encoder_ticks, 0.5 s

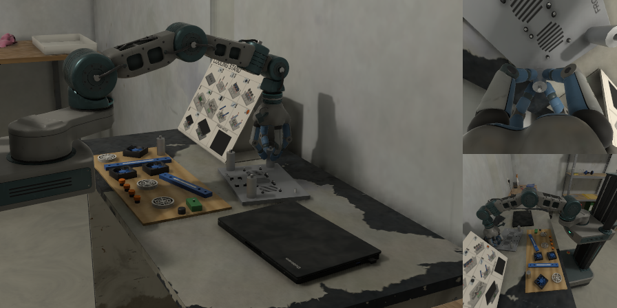R joints -23 28 69 46 0 65 -82, 743 23 55, 0 0 -100, 21 98 0, 20, tips 0 -20 157, 20 0 157, 0 19 156, -19 0 157. Torso joints 574. Base. Camera -310 -1392 641, 51 80 -32, 84 -54 1
1782,2368,2831,2575,2045,2787,1112,20,0,-20,157,20,0,157,0,19,156,-19,0,157,574,0,0,2048

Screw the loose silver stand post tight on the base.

1762,2395,2845,2546,2041,2806,1499,5,0,-8,151,3,0,148,0,2,148,-2,0,148,573,0,0,2048
